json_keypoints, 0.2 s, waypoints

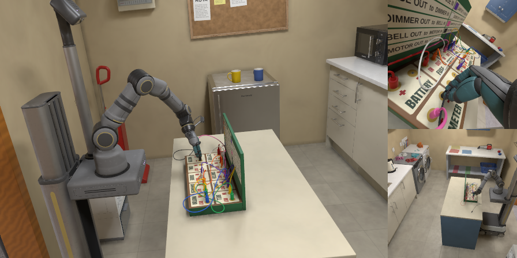R 434 135 73, 22 1 -98, 5 -100 0, 3, tips 11 29 105, 17 45 106, 3 46 105. Base. Camera 448 -1255 756, -2 93 -37, 100 -2 -9
{"arm": {"points": [407.4, 134.4, 190.2, 433.4, 146.9, 73.1, 434.5, 123.7, 73.2], "thumb": [11.5, 29.2, 105.2], "index": [16.8, 44.5, 105.8], "middle": [3.3, 45.6, 105.5]}, "base": [0.0, 0.0, 0.000]}

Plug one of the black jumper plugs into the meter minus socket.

{"arm": {"points": [407.9, 135.9, 189.1, 433.0, 146.8, 71.8, 433.9, 126.8, 71.8], "thumb": [11.0, 37.1, 103.1], "index": [15.9, 37.2, 103.7], "middle": [3.7, 41.9, 103.5]}}
